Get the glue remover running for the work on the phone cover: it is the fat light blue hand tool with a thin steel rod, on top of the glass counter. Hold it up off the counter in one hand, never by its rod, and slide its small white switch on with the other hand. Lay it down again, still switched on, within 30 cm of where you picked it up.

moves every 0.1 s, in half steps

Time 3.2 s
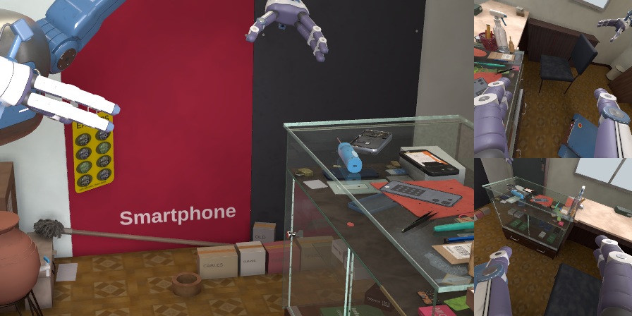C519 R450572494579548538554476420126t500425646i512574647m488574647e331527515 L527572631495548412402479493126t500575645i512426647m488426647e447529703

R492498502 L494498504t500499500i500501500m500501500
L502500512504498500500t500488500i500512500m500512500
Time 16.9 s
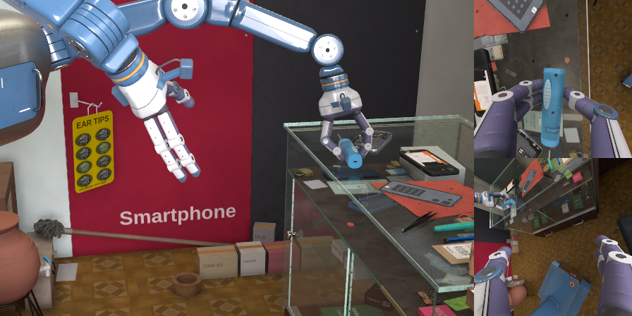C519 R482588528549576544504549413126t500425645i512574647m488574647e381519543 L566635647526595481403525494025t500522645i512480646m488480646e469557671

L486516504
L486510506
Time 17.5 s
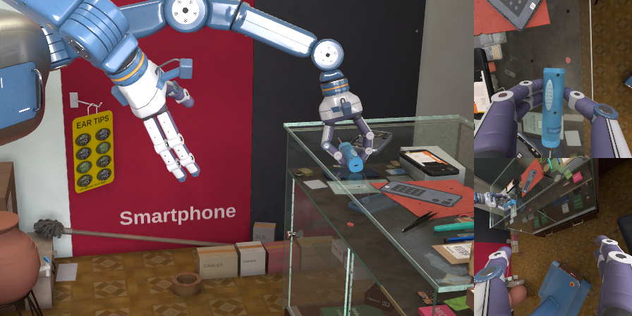C519 R482588528549576544503549413126t500425645i512574647m488574647e381519543 L566637647526595481404526494024t500522645i512480646m488480646e470559671

hold
hold
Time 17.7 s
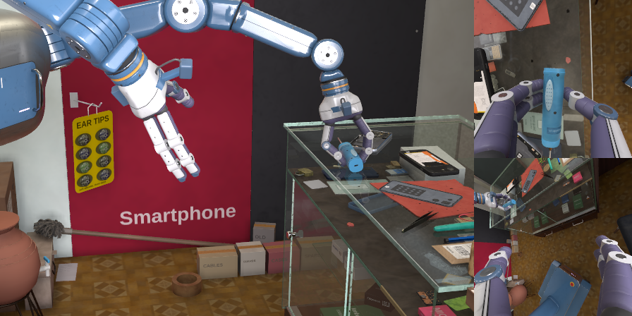C519 R482588528549576544503549413126t500425645i512574647m488574647e381519543 L566637647526595481404526494024t500522645i512480646m488480646e470559671

R494496502
hold
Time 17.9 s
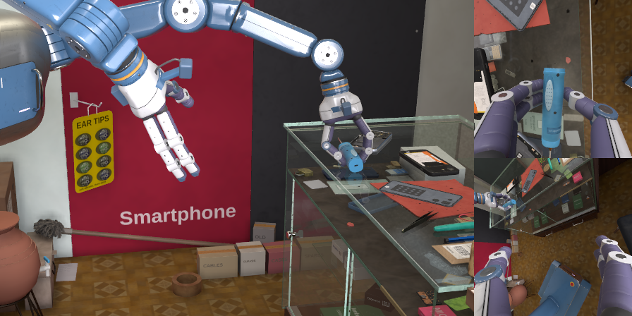C519 R481588528549576544504549413126t500425645i512574647m488574647e381519543 L566637647526595481404526494024t500522645i512480646m488480646e470559671

hold
hold
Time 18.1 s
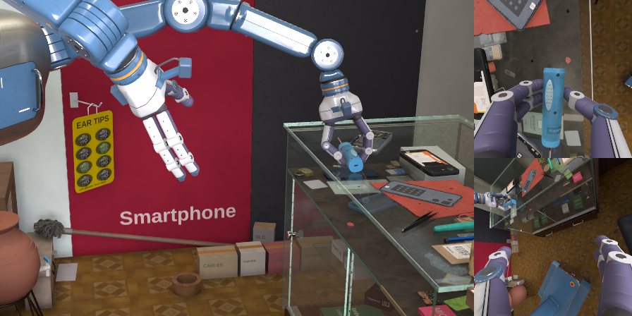C519 R481588528549576544504549413126t500425645i512574647m488574647e381519544 L566637647526595481404526494024t500522645i512480646m488480646e470559671

Lt500470485i500525489m500525489
L482502507t500486495i500512496m500512496
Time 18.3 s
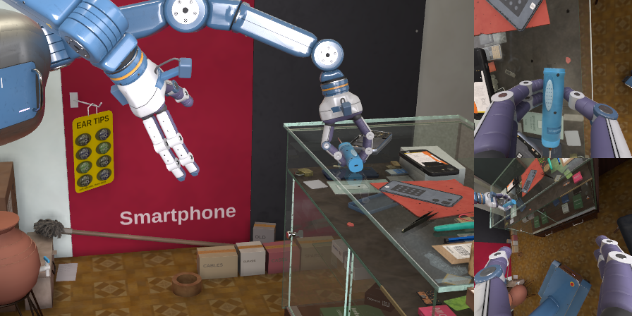C519 R481588528549576544504549413126t500425645i512574647m488574647e381519544 L566637647526595481404526494024t500522645i512480646m488480646e470559671

Lt500501500i500499500m500499500
Lt500503500i500498500m500498500
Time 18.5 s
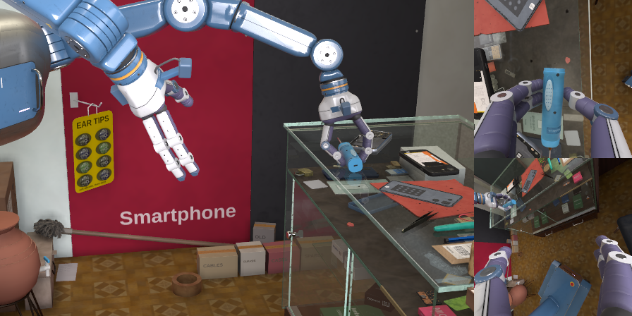C519 R481588528549576544504549413126t500425645i512574647m488574647e381519544 L566637647526595481404526494027t500523645i512478647m488478647e470558671

Lt500505500i500496500m500496500
Lt500508501i500492500m500492500
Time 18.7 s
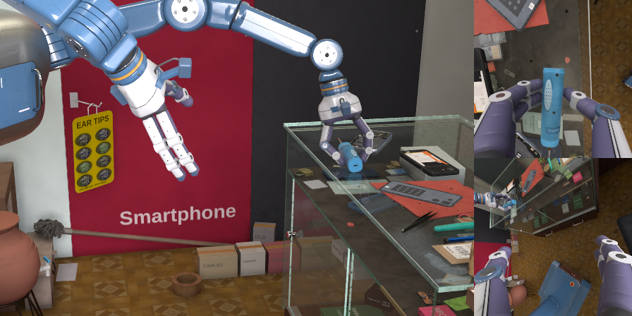C519 R481588528549576544504549413126t500425645i512574647m488574647e381519544 L566637647526595481403526494030t500524644i512476647m488476647e470558671

Lt500510501i500492500m500492500
Lt500511502i500495500m500495500
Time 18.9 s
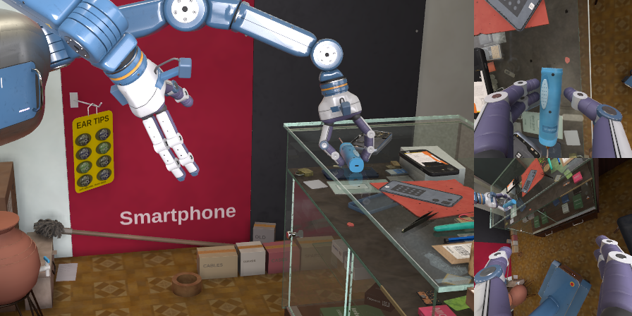C519 R481588528549576544504549413126t500425645i512574647m488574647e381519543 L566637647526595481403525494039t500526644i512471647m488471647e470558671

Lt500512502
L486496506t500525501i500488500m500488500
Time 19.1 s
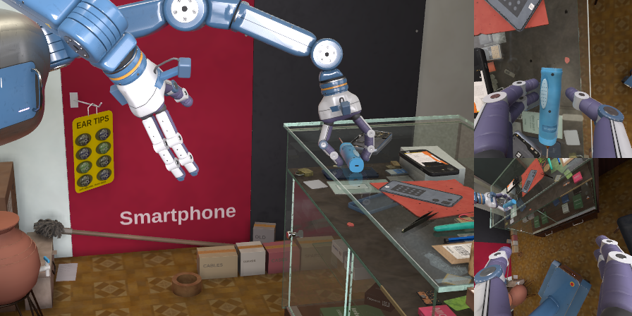C519 R481588528549575544504549413126t500425645i512574647m488574647e381519543 L566637647526595481403525494042t500529645i512470647m488470647e470558671

L484484508t500530500i500486500m500486500
L482464513t500529499
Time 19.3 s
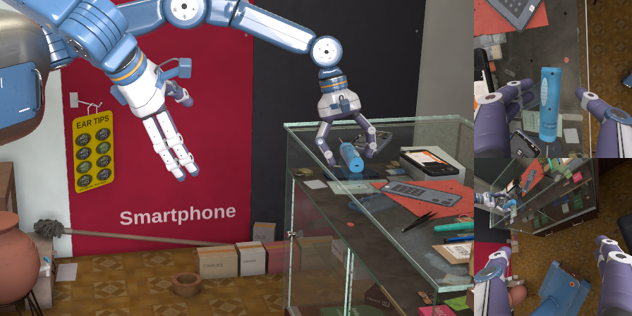C519 R481588528549576544503549413126t500425645i512574647m488574647e381519543 L565635647526595481403525494073t500550645i512460647m488460647e469557672

L480444515500498498500t500519498
L480428513t500496500
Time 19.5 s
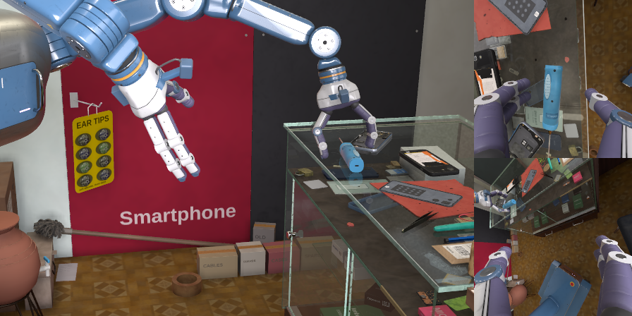C519 R482588528548576544503549413126t500425645i512574647m488574647e381519543 L564629648527595481404526494086t500560644i512457647m488457647e468552673

L482426509t500487501
L486434506t500486501
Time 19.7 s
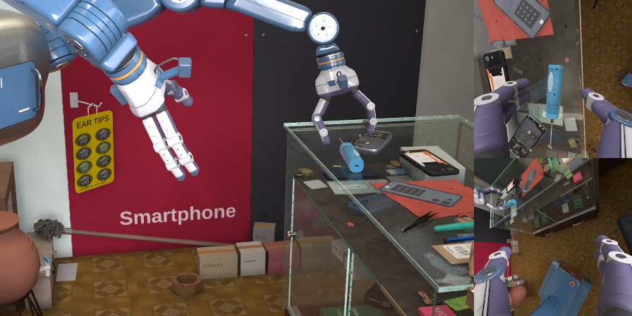C519 R481588529549576544504549413126t500425645i512574647m488574647e381519544 L564621649527594481404526494077t500550645i512456647m488456647e466549674

L488450504
L488470506
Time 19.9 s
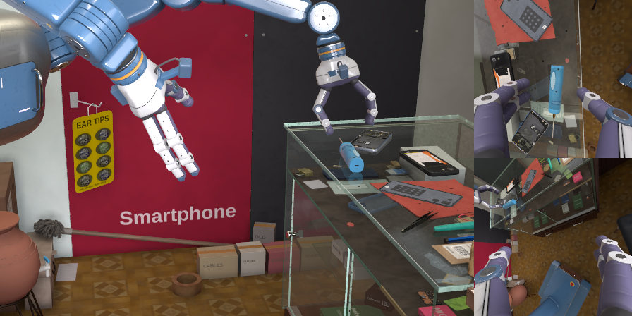C519 R481588528549576544503549413126t500425645i512574647m488574647e381519544 L564617648527595481404526494073t500546645i512456647m488456647e466547674

L488486506
hold
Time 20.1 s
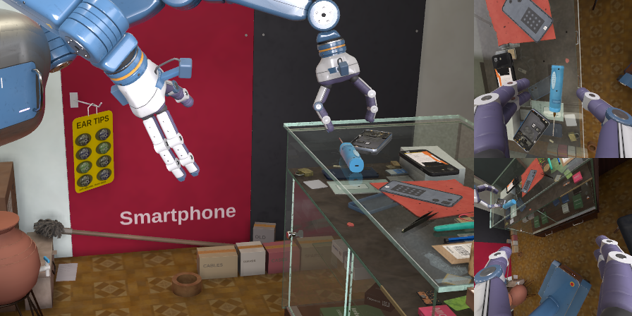C519 R481588528549576544503549413126t500425645i512574647m488574647e381519544 L564616649527595481404526494072t500546645i512456647m488456647e465546674

hold
R496498502
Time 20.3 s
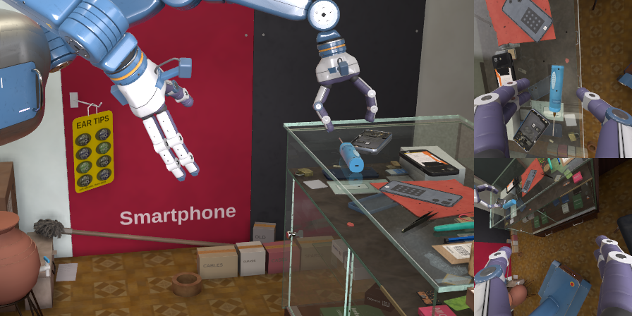C519 R481588528549576544503549413126t500425645i512574647m488574647e381519544 L564616649526595481404526494072t500546645i512456647m488456647e465546674

hold
hold
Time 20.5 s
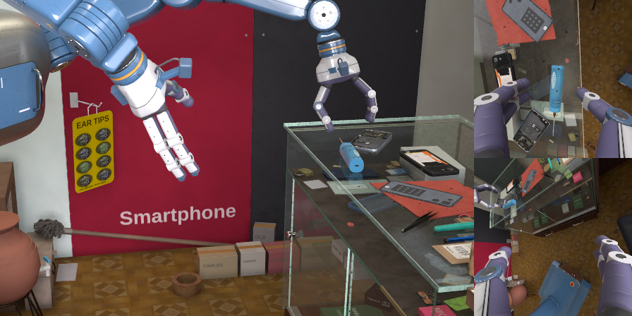C519 R481588528549576544503549413126t500425645i512574647m488574647e381519544 L564616649526595481404526494072t500546645i512456647m488456647e465546674

hold
hold
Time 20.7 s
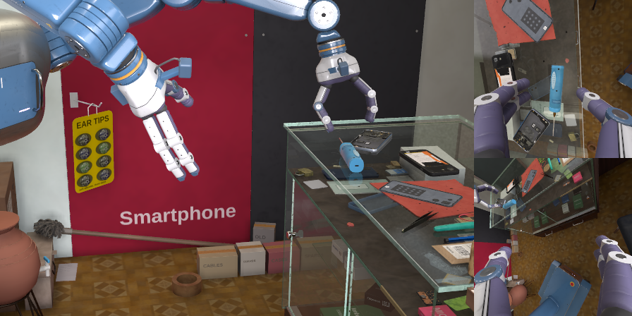C519 R481588529549576544503549413126t500425645i512574647m488574647e381519544 L564616649526595481404526494072t500546645i512456647m488456647e465546674

hold
hold
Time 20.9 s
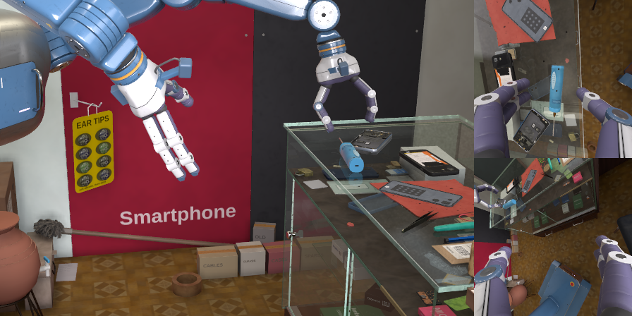C519 R481588529549576544503549413126t500425645i512574647m488574647e381519544 L564616649526595481404526494072t500546645i512456647m488456647e465546674

hold
hold
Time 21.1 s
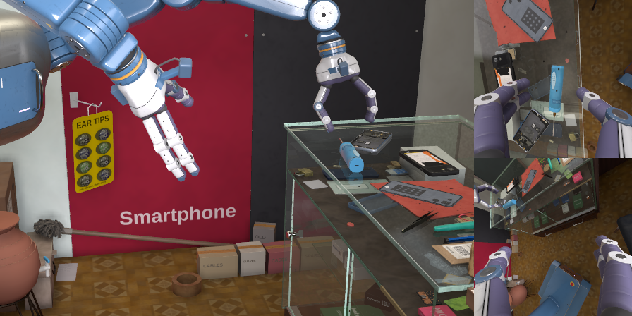C519 R481588529549576544503549413126t500425645i512574647m488574647e381519544 L564616649526595481404526494072t500546645i512456647m488456647e465546674

hold
hold
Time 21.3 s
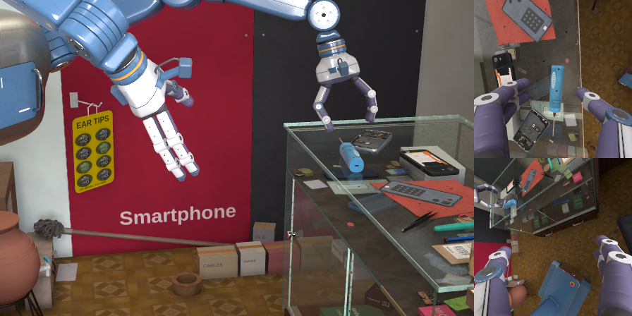C519 R481588529549576544503549413126t500425645i512574647m488574647e381519544 L564616649526595481404526494072t500546645i512456647m488456647e465546674

hold
hold
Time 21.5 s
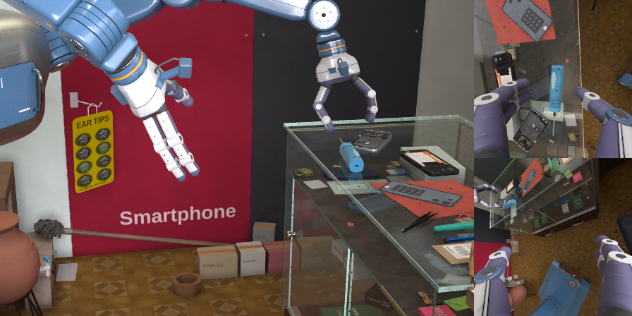C519 R481588529549576544503549413126t500425645i512574647m488574647e381519544 L564616649526595481404526494072t500546645i512456647m488456647e465546674

done
